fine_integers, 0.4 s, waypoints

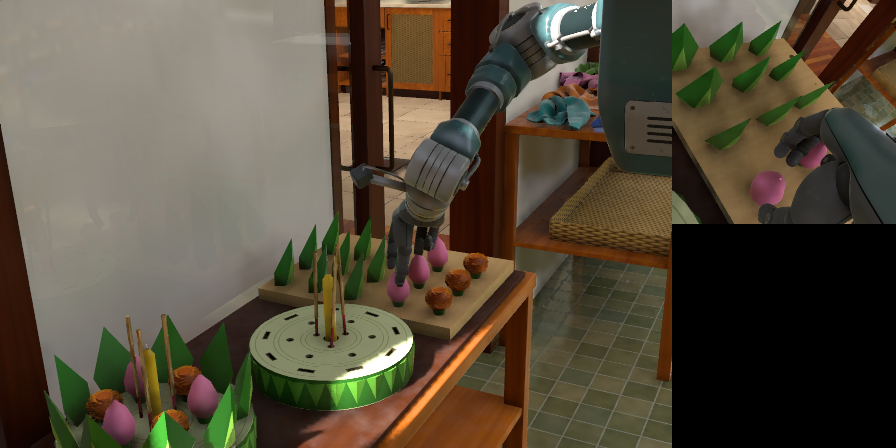R 455 -145 92, 15 8 -99, 49 -87 0, 45, tips 15 17 125, 24 77 125, 6 77 126, -10 40 66, -21 39 59. Base. Camera -67 937 601, 47 -81 -34, -87 -49 -4
45511,-14547,9210,-29856,-7910,-2573,4488,1468,1670,12457,2357,7666,12505,612,7650,12555,-1004,4000,6600,-2142,3917,5938,0,0,0

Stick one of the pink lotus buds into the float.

45586,-14472,6633,-29847,-7915,-2600,4507,1455,1722,12481,2436,7688,12531,609,7670,12560,-1012,4000,6610,-2094,3843,5935,1,-1,-2
